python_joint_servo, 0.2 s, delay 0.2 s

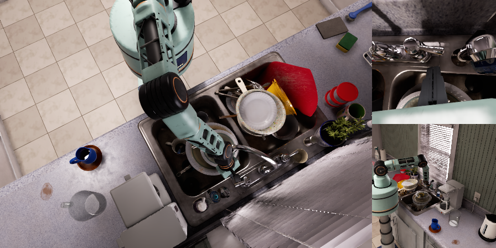R joints 23 79 27 89 26 -17 118, 705 2 59, 55 12 -83, 21 -98 0, 0. Torso joints 471. Camera 658 -205 1192, -23 12 -96, 49 87 -1
arm.servo_j([0.395, 1.375, 0.474, 1.549, 0.449, -0.303, 2.052])
arm.gripper.move(0.000)
torso.move(0.471)

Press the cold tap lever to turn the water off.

arm.servo_j([0.317, 1.401, 0.409, 1.402, 0.526, -0.202, 2.038])
